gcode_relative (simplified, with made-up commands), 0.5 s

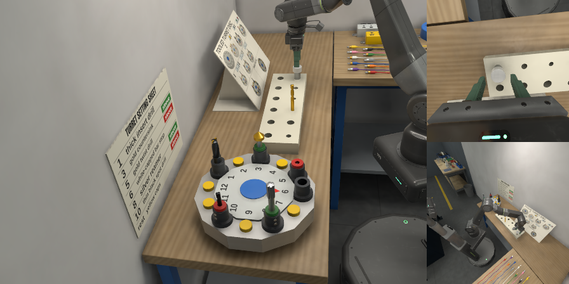R 309 -527 128, 0 0 -100, 39 92 0, 54. Base. Camera 781 919 895, -5 -80 -60, -98 16 -13

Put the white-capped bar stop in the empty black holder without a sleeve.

G91 G1 X-0.6 Y0.4 Z-14.3
